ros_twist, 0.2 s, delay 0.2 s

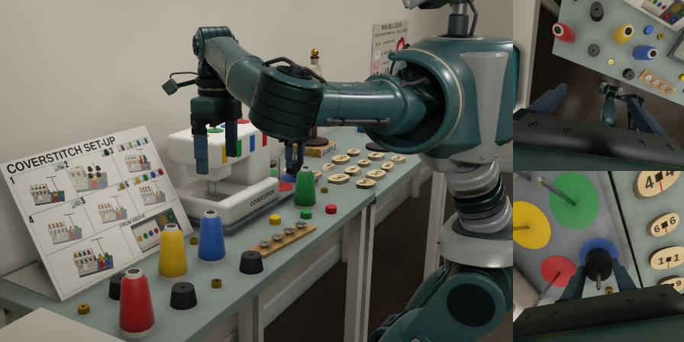R 582 -367 74, 0 0 -100, -16 -99 0, 47. L 356 356 297, 0 -1 -100, 17 -99 1, 110. Base. Camera -267 1211 599, 51 -81 -30, -85 -53 0

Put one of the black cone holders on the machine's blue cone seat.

right_twist: {linear: {x: -0.001, y: -0.001, z: -0.021}, angular: {x: 0.00, y: 0.01, z: 0.00}}
right_gripper: {position: 0.059}
left_twist: {linear: {x: 0.000, y: 0.000, z: 0.000}, angular: {x: 0.00, y: 0.00, z: 0.00}}
left_gripper: {position: 0.110}
cmd_vel: {linear: {x: 0.000, y: 0.000}, angular: {z: 0.00}}
